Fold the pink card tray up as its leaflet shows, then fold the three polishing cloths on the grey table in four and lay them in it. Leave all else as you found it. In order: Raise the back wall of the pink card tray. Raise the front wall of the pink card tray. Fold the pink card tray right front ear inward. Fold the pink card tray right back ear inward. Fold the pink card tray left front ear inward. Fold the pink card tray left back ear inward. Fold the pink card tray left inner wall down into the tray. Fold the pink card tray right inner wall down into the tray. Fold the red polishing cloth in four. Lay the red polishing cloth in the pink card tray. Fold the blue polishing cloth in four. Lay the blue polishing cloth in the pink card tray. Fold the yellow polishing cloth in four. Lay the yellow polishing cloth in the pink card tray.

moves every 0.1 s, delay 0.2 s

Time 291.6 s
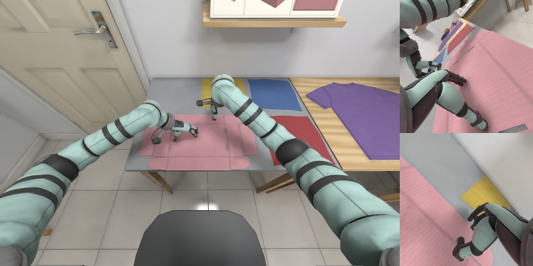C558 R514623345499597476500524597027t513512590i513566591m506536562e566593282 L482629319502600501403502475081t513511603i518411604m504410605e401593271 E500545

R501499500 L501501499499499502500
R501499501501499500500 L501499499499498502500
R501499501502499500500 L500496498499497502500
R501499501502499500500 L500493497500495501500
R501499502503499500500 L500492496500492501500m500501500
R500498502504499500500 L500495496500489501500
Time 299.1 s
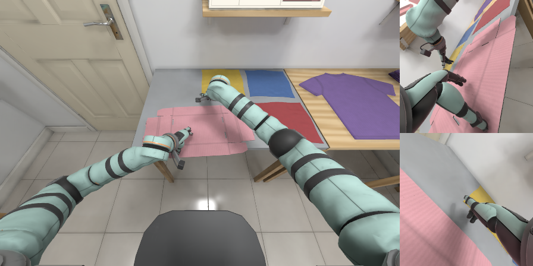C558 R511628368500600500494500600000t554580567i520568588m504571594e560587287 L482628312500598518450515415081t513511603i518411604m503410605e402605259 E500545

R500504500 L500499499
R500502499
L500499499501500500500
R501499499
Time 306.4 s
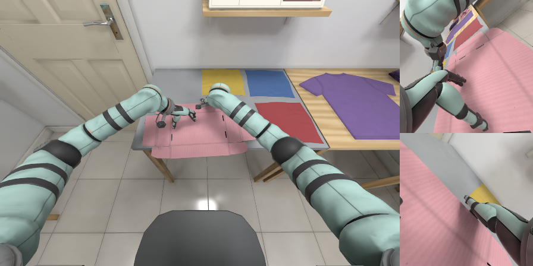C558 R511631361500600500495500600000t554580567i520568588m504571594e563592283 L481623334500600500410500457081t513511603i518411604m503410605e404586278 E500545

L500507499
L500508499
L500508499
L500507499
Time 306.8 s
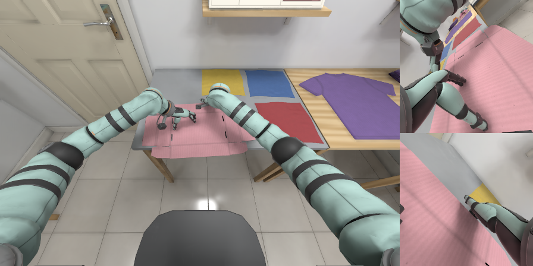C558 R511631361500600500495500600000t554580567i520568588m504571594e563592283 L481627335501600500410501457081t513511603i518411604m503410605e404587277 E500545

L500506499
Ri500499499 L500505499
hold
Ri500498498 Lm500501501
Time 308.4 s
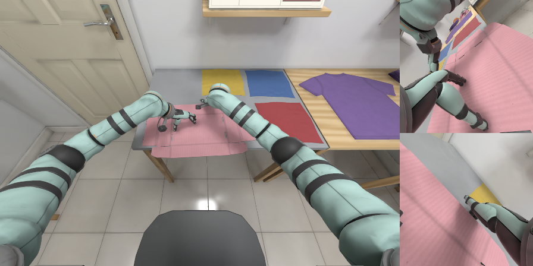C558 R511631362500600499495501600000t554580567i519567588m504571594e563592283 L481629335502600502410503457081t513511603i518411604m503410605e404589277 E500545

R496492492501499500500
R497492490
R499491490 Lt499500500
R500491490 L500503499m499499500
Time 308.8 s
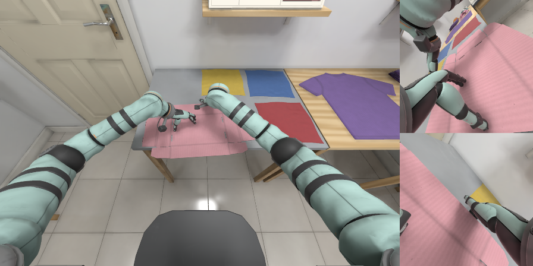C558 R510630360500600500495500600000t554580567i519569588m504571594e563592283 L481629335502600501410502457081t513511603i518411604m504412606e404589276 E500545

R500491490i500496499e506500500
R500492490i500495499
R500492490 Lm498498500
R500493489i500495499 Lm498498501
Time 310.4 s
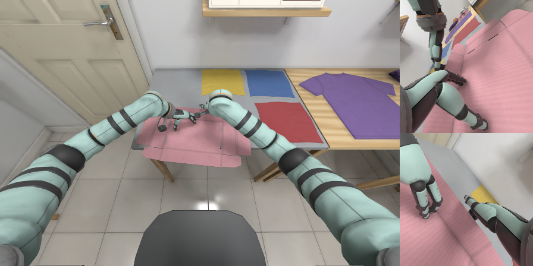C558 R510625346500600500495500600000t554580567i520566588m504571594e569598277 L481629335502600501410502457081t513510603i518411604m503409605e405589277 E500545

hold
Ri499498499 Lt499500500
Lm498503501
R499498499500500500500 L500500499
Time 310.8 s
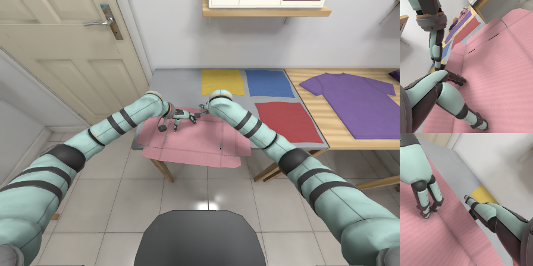C558 R510625345500600500495500600000t554580567i520567588m504571594e569598277 L481629335502600501410502457081t513510603i518411604m503409605e405589277 E500545

R499499500500501500500i500498499 L500498499
R499499501500502500500 L500494498
R499499501500503500500i500499500 L500490497m499501501
R498500501501504500500 L500489497
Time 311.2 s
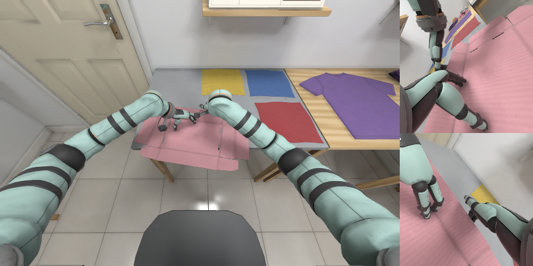C558 R510625346500600500495500600000t554580567i519566587m504571594e569598277 L481629335501600501410501457081t512511603i518411604m502412605e405589277 E500545

R498500502501504500500i500500501 L499490496500502501500m501499500
R498500502500504500500i500501501 L498492496499507503500m502498499
R498500502500504500500i500502500 L498493496499511505500
R499501502500503500500 L496494495499512505500
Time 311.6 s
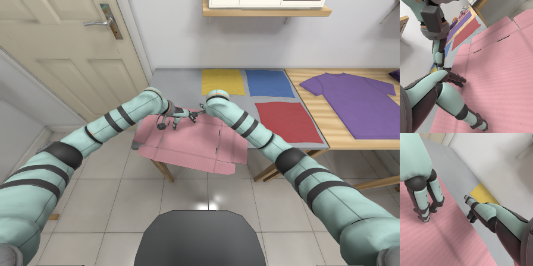C558 R509625347500600500501500600000t554580567i519566588m504571594e567598278 L480625334500600501409500458081t512510603i518411604m502412606e404587278 E500545

R499501502500503500500i500501500 L493494493499513505500
R498500502500504500500 L491495493499513505500
R498500502500504500500 L489495493498513505500
R498500502501504500500 L488496492498513506500
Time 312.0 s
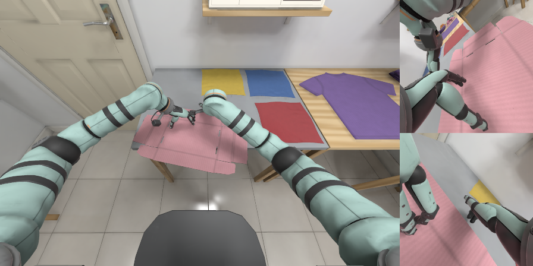C558 R508626348499600500506500600000t554580567i519567588m504571594e564598278 L478623332493600500403493475081t512510603i518411604m503411605e404583280 E500545

R498500501501503500500 L489497492499512505500
R499500501500502500500 L491498493499509504500
R500499500500502500500 L494498495499506503500
L497498497
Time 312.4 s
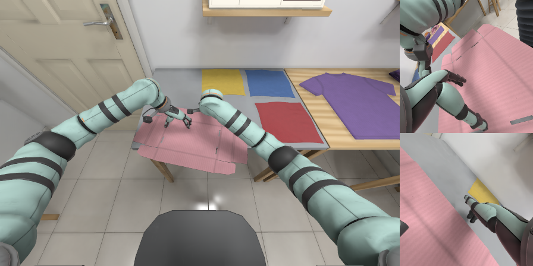C558 R507627349500600500512500599000t554580567i519567588m504571594e561598279 L473622329485599500401485494081t512510603i518411604m503410605e402579281 E500545

hold
hold
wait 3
L501497498
hold
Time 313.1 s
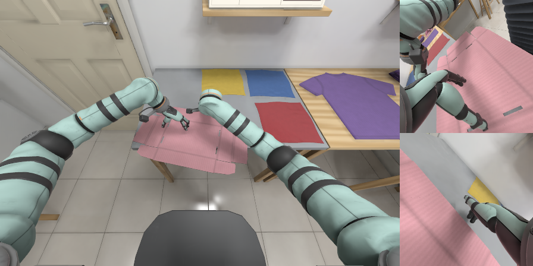C558 R507627350500600500514500599000t554580567i519567588m504571594e561598279 L471622328483599500401483499081t512510603i518411604m503410605e402578281 E500545

hold
hold
Lt503499501i500499499
Lt526482502i501495498m500494499
Lt547456493i502481490m500485497
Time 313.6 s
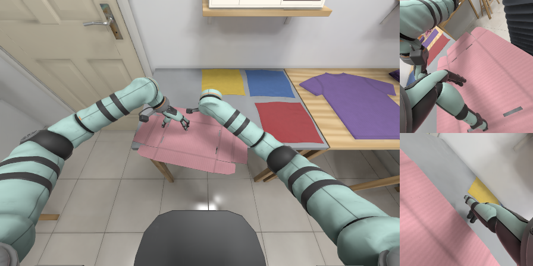C558 R507627350500600500514500599000t554580567i519567588m504571594e561598279 L471621327483599500401483499081t512510603i518411604m503410605e402578281 E500545

Lt546433476i504475484m500472489
Lt517425462i504477482m500473487
Lt489441466i502487488m500481489
Li501494493m500488490
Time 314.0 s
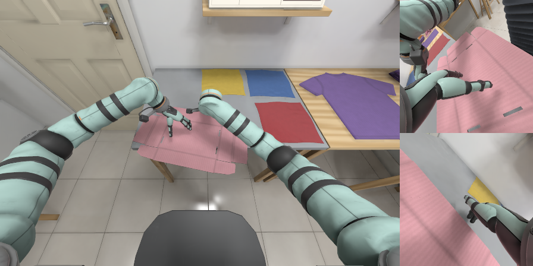C558 R507627350500600500514500599000t554580567i519567588m504571594e561598279 L471622327483599500401483499058t565460590i521390592m503388599e402578281 E500545

Lt486486492m500493493
Lt493495497i500497497
L502500499501501500500
R500499499 L503504500502504500500t498499500
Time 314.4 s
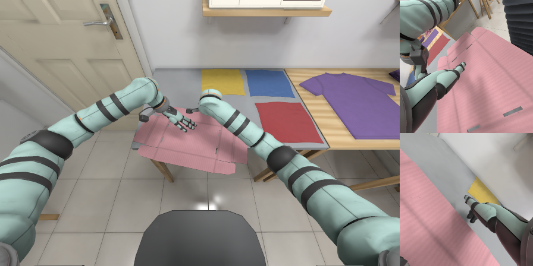C558 R507627350500600500514500599000t554580567i519567588m504571594e561598279 L471622327483599500401483499024t549414563i522382585m503371586e402578281 E500545

R501500499500501500500 L504508501503508500500i501498497
R501501498500502500500 L505511502505511499500i501498497
R501502498500502500500 L505511502506513499500
R501501498500502500500 L503510501505512500500
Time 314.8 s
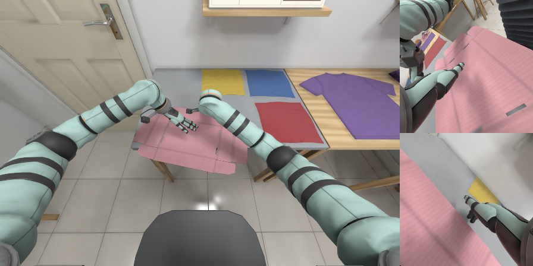C558 R507628350500600500515500599000t554580567i519567588m504571594e560598279 L472625328483598505402483507025t547413563i522380583m503371586e403580281 E500545

R502501498500502500500 L502508500504508500500
R502501498500502500500 L501506499502504500500t500500499
R501502498500502500500 L500505499
R501502498500502500500 L500504499
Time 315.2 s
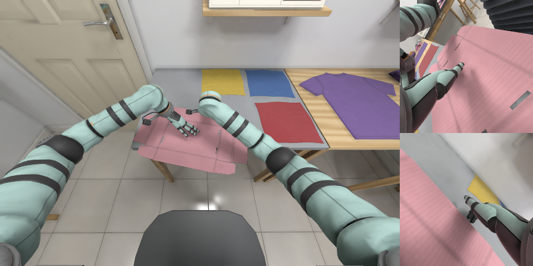C558 R508629349500600500518500598000t554580567i519567588m504571594e560598278 L474629329486598514404483521025t547413563i523381583m503371586e406583281 E500545

R501501498500502500500 L500503499m501500499
R501500498 L500502499i500498498m501501501
R501500499501501500500 Li500499498
L501501499
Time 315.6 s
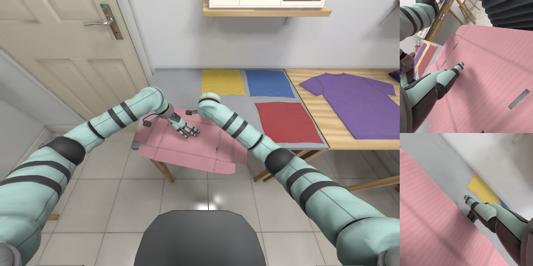C558 R508630349500600500521500598000t554580567i519567588m504571594e560599278 L474631330486598514404484521026t547413562i523380582m503370583e406585280 E500545

Li500501500m501503503
Li500500499m502503504
Li500501500
Li500499500m502503504
R500499499 L500502499i500500501m502504505
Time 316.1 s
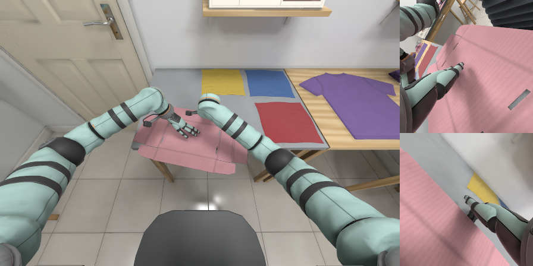C558 R508631349500600500521500598000t554580567i519567588m504571594e559599277 L474631329487598514404484521026t547413562i523380581m503369583e406585280 E500545

R500499498 L500503499
R500499497 L501503499i500501500m502505506
R500499496 L501504499i500501501m502506506
R500499495 Lm502506507
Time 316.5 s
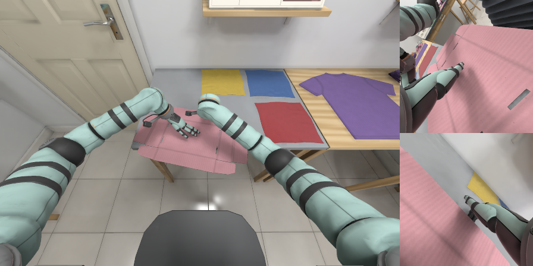C558 R508631349500600500521500598000t554580567i519567588m504571594e559600277 L474632330488598514403485521027t547413562i523379581m503369583e406585280 E500545

R500499494
R500497493 Lm502507507
R500494493e501499500
R500493493 Lm502508508
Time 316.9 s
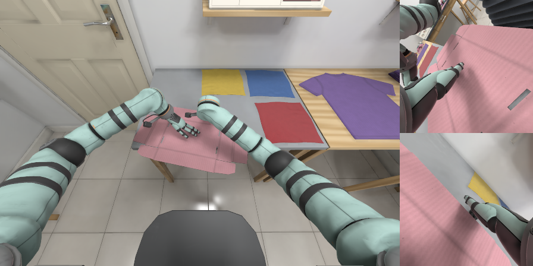C558 R507631347500600501521499598000t554580567i519567588m504571594e560601277 L474632330489598514403486521026t547413562i523379581m503369583e406586280 E500545

R499491492 Lm502507507
R499491492 Lm502506507
R499491492
R499492491
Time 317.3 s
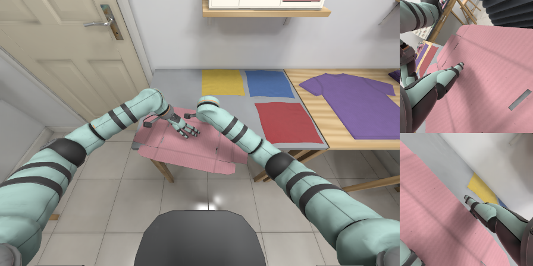C558 R507629344500600500521500598000t554580567i519569588m504571594e560602276 L474632330489598514403486521026t547413562i523379581m503370583e406586280 E500545

R498492490i501497499 Li499501502m502508509
R498493490
R497493490i501496499
R497493490i500495499e500499501 Lm499509510
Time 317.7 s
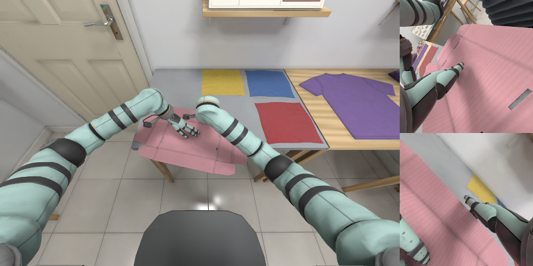C558 R506626340500600500521500598000t554580567i519570589m504571594e559603274 L474632330489598514403486522026t547413562i523379581m505369583e406586280 E500545

R498493490e503497503 Lm498509510
R498494489i500494498e503498502 Lm498509511
R497496488i499493498e501500500 Lm497510511
R497497489e499502498
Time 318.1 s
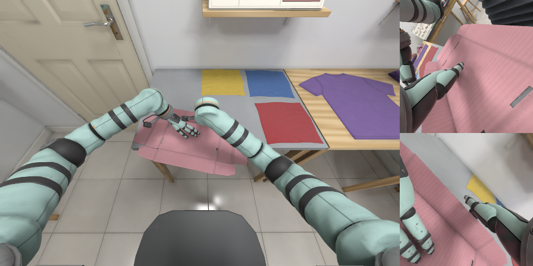C558 R505624337500600500522500598000t554580567i520570589m504571594e559604274 L474632330489598514403486522026t547413562i523379581m506369583e406586280 E500545

R497498489e498504497 Lm496510510
R497499488i500494498e498505496
R497500488 Li500501500m496511511
R498501489i500494499 L499503500i500501500m496512512
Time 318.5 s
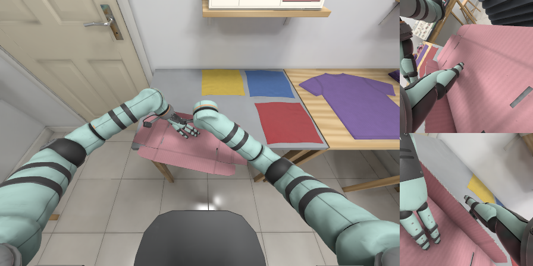C558 R504623332500600500522500598000t554580567i519568588m504571594e559605273 L474632330489598514403486522026t547413562i522379582m505370584e406586280 E500545

R498502490 Li500501499
R498502491e502500500 Li500500499m496512512
R498502493e504498502 Li500500498m495512512
R499501496 Li501500498m495513512
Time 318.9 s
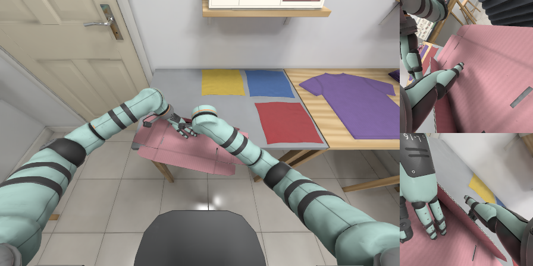C558 R503624329500600501522500598000t554580567i519567588m504571594e559607270 L474632330489598514403486522025t547413562i522380583m505370584e406586280 E500545

R499501497 Li501500497
Li501499496m495513512
Li501499496
R500500498 Li500500499
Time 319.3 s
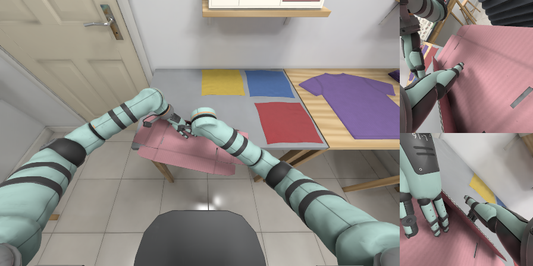C558 R503625328500600501522499598000t554580567i519567588m504571594e560607271 L474632330489598514404486523025t547413562i522381581m504370585e406586280 E500545

Li500500502
R500499499 Li500500502
R501497501 Li500501503m495514513
R501495505i500496500 Li500500501
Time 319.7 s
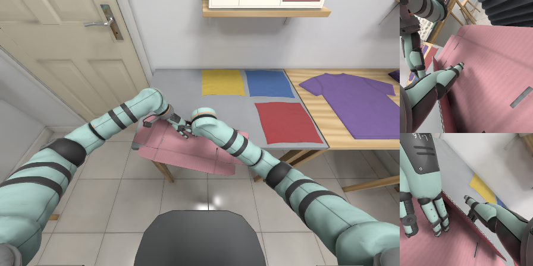C558 R503625327500600501522500598000t554580567i519567588m504571594e560607270 L474632330489598514404486523025t547413562i523379580m504370585e406586280 E500545

R502495508
R503496511
R503498512i500498500 Li500499498
R503499513i500499499
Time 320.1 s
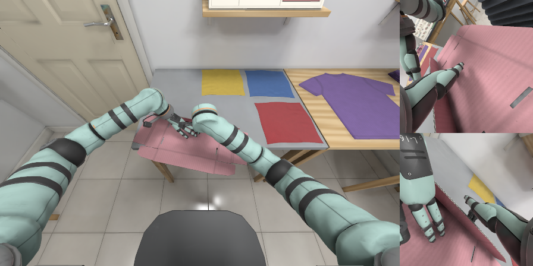C558 R504623331500600500521500598000t554580567i519565588m504571594e560606272 L474632330489598514404486523026t547413562i523379581m504371585e406586280 E500545

R503501513
R503502511i500501500 Li500499499m495515514
R502502508
R501501505i500502500
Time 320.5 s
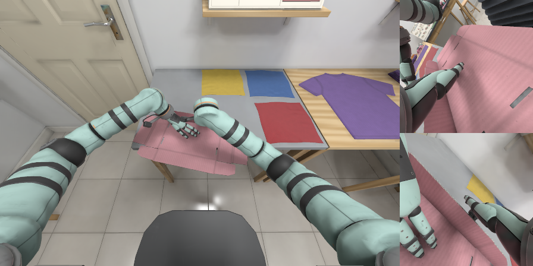C558 R505623336500600500521500598000t554580567i519565587m504571594e561603275 L474632330489598514404486523025t547413562i522380582m504371585e406586280 E500545

R501500503500500500500i500501500 Li500498497
Ri500501500 Li500499498
hold
Ri500501500
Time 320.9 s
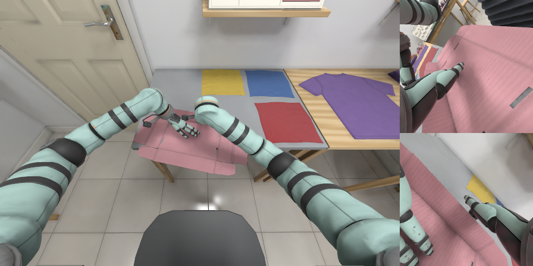C558 R506624338500600500521500598000t554580567i520567588m504571594e561602276 L474632330489598514404486523026t547413562i522379581m504371585e406586280 E500545

Li500499498
hold
R500500500 Li500500499
hold
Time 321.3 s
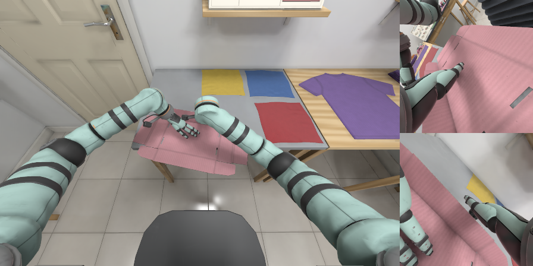C558 R506624338500600500521500598000t554580567i520568588m504571594e561601276 L474632330489598514404486523025t547413562i522380582m504371585e406586280 E500545

Ri499500501
hold
Li500498497m496515513
Ri500499500
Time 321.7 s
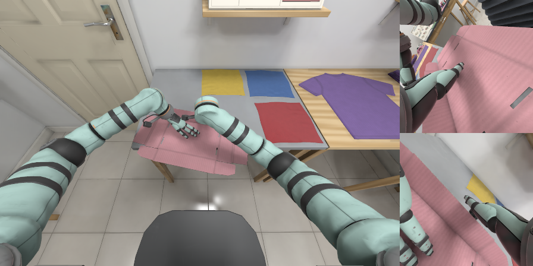C558 R506624338500600500521500598000t554580567i519568588m504571594e561601276 L474632330489598514404486523025t547413562i522381583m504371586e406586280 E500545

R501500501 Li501498497
R502502502 L498503501i501498496
R502503504 L498500501i501498496
R503505506 L499498501i501497496m497514512
R503504505i501500499 L499496500i500498497
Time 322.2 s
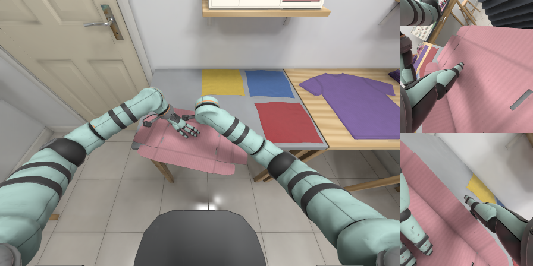C558 R506625339500600500521500598000t554580567i519568589m504571594e561601276 L474632330489598514404486523024t547413562i523380583m502372587e406586280 E500545

R502503503 L499495499i500499498m499511509
R501501501 L499495499
L499496499
L499497496500499502500i500497497m501505504
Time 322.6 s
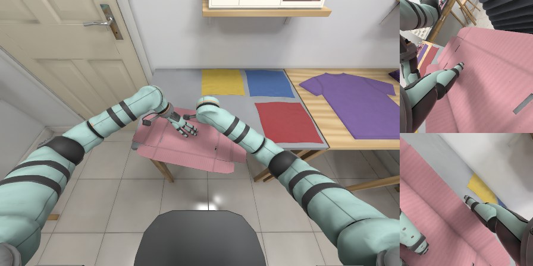C558 R507627341500600500521500598000t554580567i520568588m504571594e562601276 L474629329487598514404485522020t547413562i523381583m499380594e406584280 E500545

L498497491500498501500m503503502
L497498486500498501500m504501501
L497498483500498501500m504498499
L498498486m503497498
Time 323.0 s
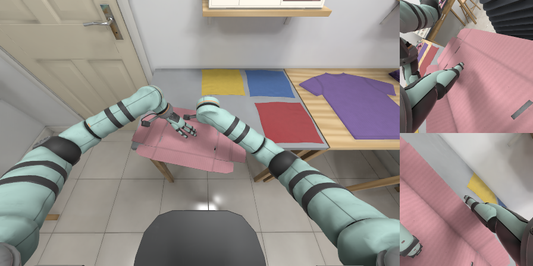C558 R507627341500600500521500598000t554580567i520568588m504571594e562601276 L473628327486598514403484520019t547413562i523379581m499384597e404583280 E500545

L499499492i500501500m504496497
L500501497m503493494
L501502498500499500500i500501501m501492492
L501503499m499493493
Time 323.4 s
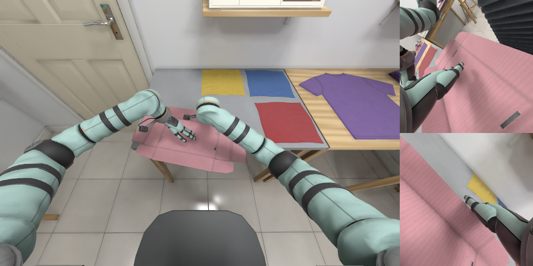C558 R507627341500600500521500598000t554580567i520568588m504571594e562601276 L472628323485598514403483518021t547413562i523379581m504380594e401584278 E500545

L500505499
L500506499
L500507499m500499499
L501506499
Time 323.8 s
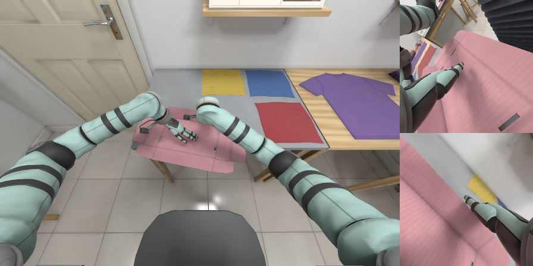C558 R507627341500600500521500598000t554580567i520568588m504571594e562601276 L472631322485598514403483517025t547413562i523380581m503371586e401585277 E500545

L501505499m501502503
hold
Lm502505506
hold
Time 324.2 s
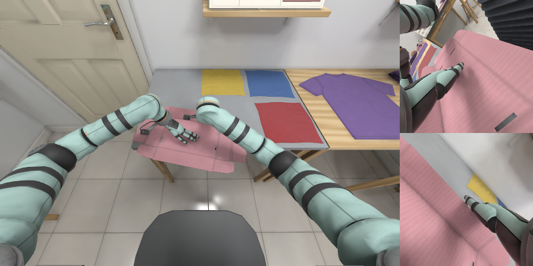C558 R507627341500600500521500598000t554580567i520568588m504571594e562601277 L472632323487598513403485517027t547413562i522379580m502368581e401586276 E500545

Lm502506506
L500503499i500502502m502506507
Lm502505506
Lm503507508
R499498499e501496503 Lm503506507
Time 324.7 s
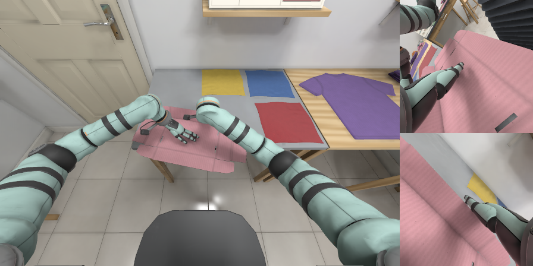C558 R507627341500600500521500598000t554580567i520568588m504571594e562601277 L472632323488598513403486517027t547413562i522379580m503368582e401587276 E500545

R498496499 Li500502503
R497494498500499500500 Lm503506507
R496493496 Lm503507508
R496492494 Li500502502
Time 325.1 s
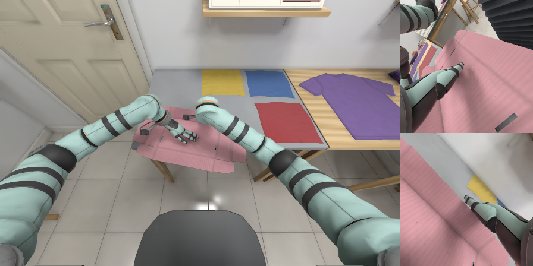C558 R506627341500600500521500598000t554580567i520568588m504571594e562600277 L472632323488598513403486517027t547413562i523379581m503368582e401587276 E500545

R497493491 Li500501501
R498494489i499499500 Lm503508509
R499495488 Li500502502
R498497487
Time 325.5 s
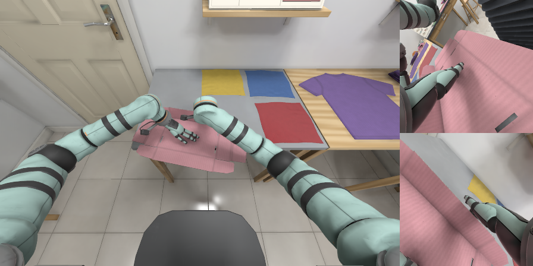C558 R504624338500600500520500598000t554580567i520569588m504571594e561601277 L472632323488598513402486517027t547413562i523379581m503369582e401587276 E500545

R498498488i500497500 Li499503503m503509510
R498498488
R498499487 Lm503510511
R498498487i500496499 Lm503510511
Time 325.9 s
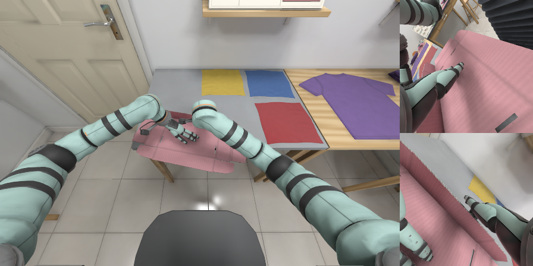C558 R503624333500600500521500598000t554580567i519569589m504571594e560603274 L472632323488598513402486517026t547413562i523380581m504369583e401587276 E500545

R498498487m501499499 Lm502511512
R498500487 Lm502512512
R498502488i500495498e501503497 Lm502511512
R498505489 Li499502503m501511512
